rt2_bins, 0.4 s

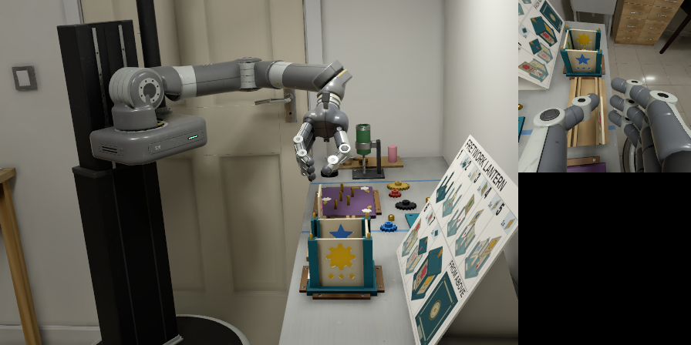R 601 101 175, 34 -71 -62, -87 -48 7, 16, tips 0 -21 176, 30 18 179, 0 19 178, -30 18 178. Base. Camera 1419 -973 568, -66 70 -28, 74 67 -7

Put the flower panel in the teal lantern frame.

0 126 132 121 128 128 128 228 128 128 128 128 128 128 128 128 128 128 128 128 128 128 128
